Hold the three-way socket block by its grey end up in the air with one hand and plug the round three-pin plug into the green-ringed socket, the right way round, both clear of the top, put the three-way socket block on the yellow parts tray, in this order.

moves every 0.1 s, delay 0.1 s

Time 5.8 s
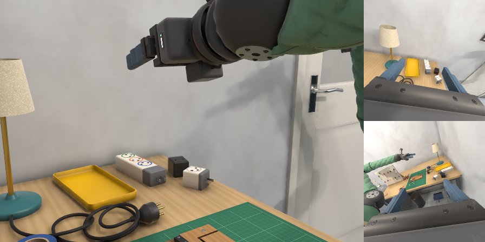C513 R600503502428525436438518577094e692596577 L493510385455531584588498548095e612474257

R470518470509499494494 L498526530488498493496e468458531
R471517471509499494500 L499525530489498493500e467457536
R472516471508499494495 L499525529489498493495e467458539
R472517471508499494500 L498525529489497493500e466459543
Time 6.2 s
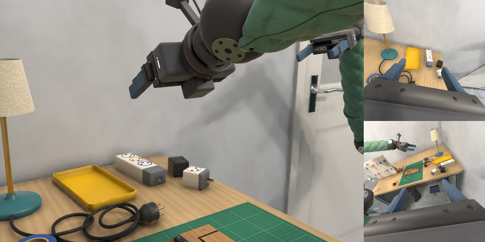C513 R586511490432539438438514577083e679589576 L491522398457549576586497551086e600456271

R472516472508499495495 L498524527490497493495e466461546
R472515473509499495500 L498523527490498493500e466463549
R472516472509499494500 L498523527489498493500e465465553
R472517471508499494494 L498524528489498493495e465469556
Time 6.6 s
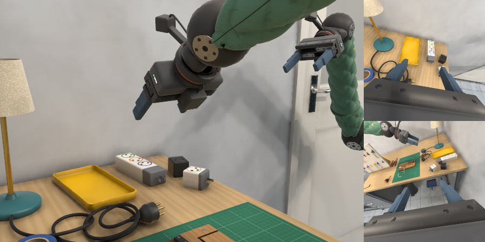C513 R573518478437552443438510578078e665581572 L490533410460565565584497555081e588439291

R471516470508499494500 L498525529489498493500e463472560
R470517470509499494495 L498526530488498493496e462478561
R468517469509499494500 L498526531488497493500e461485560
R467519467510499494494 L499528532488497492495e458493559
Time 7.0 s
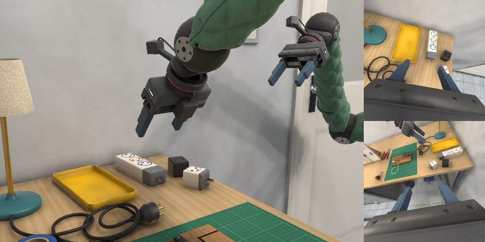C513 R559527465444565449437506577067e649573566 L488545423466579551581498558072e575429317

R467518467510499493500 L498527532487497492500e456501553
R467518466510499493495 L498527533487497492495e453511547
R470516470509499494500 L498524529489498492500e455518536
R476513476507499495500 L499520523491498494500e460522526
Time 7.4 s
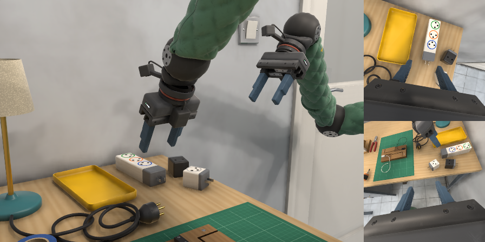C513 R544535452452577458436502577056e634564556 L487558437475591534579499561062e560430336

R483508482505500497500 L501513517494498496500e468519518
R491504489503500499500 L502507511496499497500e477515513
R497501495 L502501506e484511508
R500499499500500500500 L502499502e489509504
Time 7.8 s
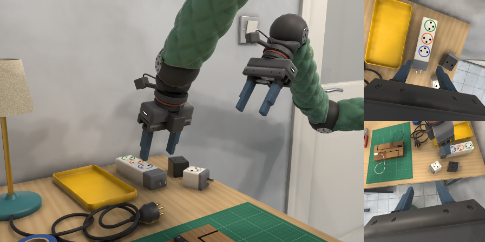C513 R539538446455581462435500576056e628561551 L486563442479594526578500563062e553434341

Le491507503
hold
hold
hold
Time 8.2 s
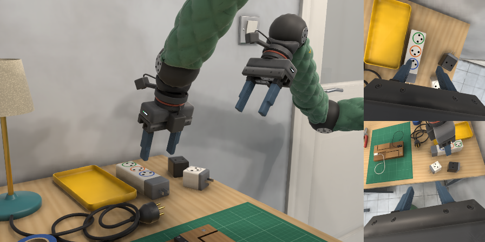C513 R538538446455581462435500576056e628561551 L486563442479594527578500563062e552435340

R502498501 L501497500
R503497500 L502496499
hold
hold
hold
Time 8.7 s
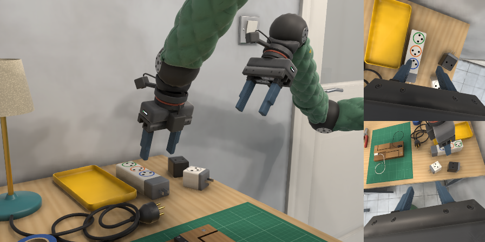C513 R539538446455581462435500576056e628561551 L487562442479594527578500563062e553434340

L502498495500500500496e492509495
L504499489e491514484
L505499478500501501500e491524467
L507500471e492531455
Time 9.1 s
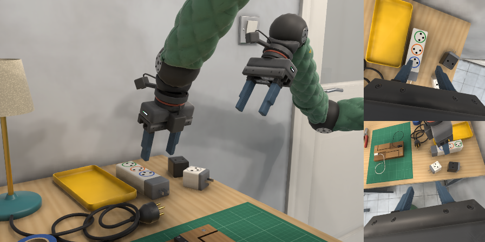C513 R539538446455581462435500576056e628560551 L487562439479594527578500563058e552438331

L507502469500501500500e495528460
L505506472499501500500e497518475
L503512483e493511493
L501517493e488510504
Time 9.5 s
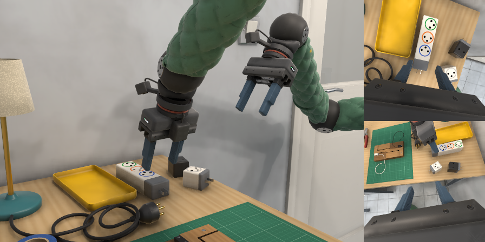C513 R539538446455581462435500576056e628561551 L489565426479594527579500561058e553445318

L499520500e483510511
R501499500 L498520502e482510514
L498518503e482509515
L499515503e483509514
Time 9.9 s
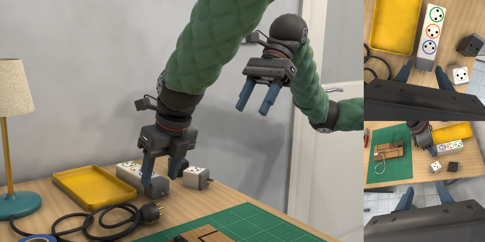C513 R539538447455581462435500576056e628561551 L488574426479594526579500562058e549447322

L500510502e486508511
L500506502e488507508
R502498500 Le490507506
hold
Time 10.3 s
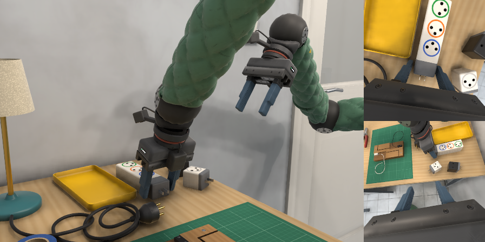C513 R539538446455581462435500576056e628561551 L487579427479594526579500561058e546448325

hold
L502498499500500500460
L502498500500500500460
L501498500500500500460
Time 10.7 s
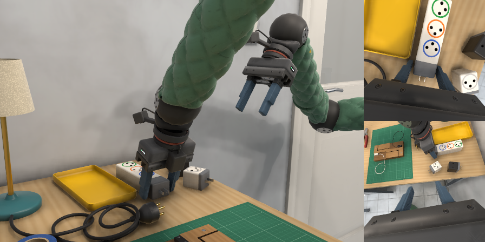C513 R539538446455581462435500576056e628561551 L487579427479594526579500561046e547448325

L501498500500500500460
L502498500500500500490
L502498500500500500490
L502498500500500500490
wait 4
L501493500
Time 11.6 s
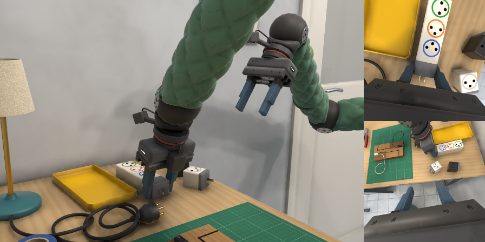C513 R539538446455581462435500576056e628561551 L487579427479594527579500562046e546448325

L501487500
L502477499
L504469498501500500500
L507462493502501500500
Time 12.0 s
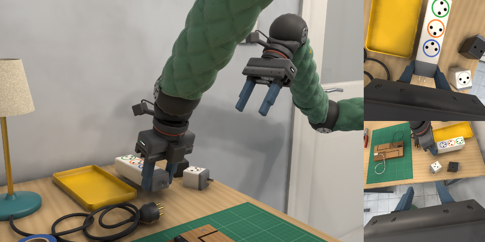C513 R539538446455581462435500576056e628561551 L487571427479594527579500562046e550447320

L511460487504501498500e515508468
L515460481505501496500e521508463
L518463477506501496500e522514459
L520466476506501496500
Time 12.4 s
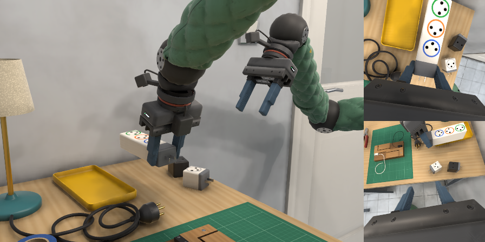C513 R539538446455581462435500576056e628561551 L493555419484593533580492560046e562449302

L520468476507501495500
R499500498 L520469475507501494500
R495502494 L520469474506501495500
R491504490 L520467473506501495500
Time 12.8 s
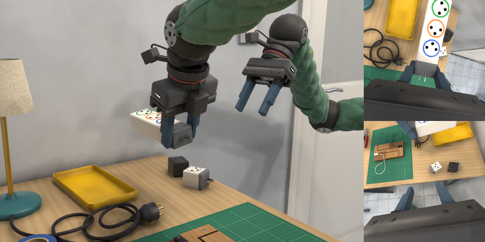C513 R538539445455581462435500576056e627561550 L500542408491590543579480558046e574458284

R484507484e486504482 L521466473507502495500
R476511477e481505475 L523464471508502494500
R470514470e478504470 L524463469508501494500
R467515467e477501468 L524462468508501494500
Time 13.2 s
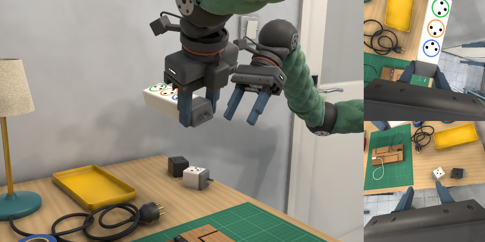C513 R527544436455581462435500576056e620562542 L509528396499585552578468553046e589466269

R466516467e477501466 L525462468508502494500
R466516467e477501464 L525461469508502494500
R465517466e477501461 L522463471508501494500
R465516466e478500460 L519469475506501495500
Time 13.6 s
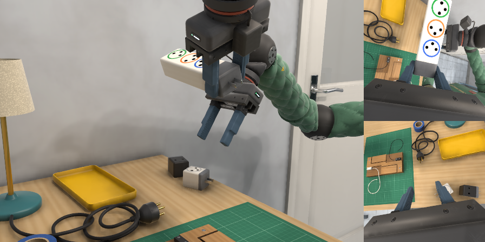C513 R512551422456581462435500576056e611562528 L519512383508578562576455547046e604473259

R465516466e479500459 L514478482504501496500
R464516466e480499458 L510484488503501497500
R468515470e483499461 L506490494
R472512473e485490468 L503495498501500500500
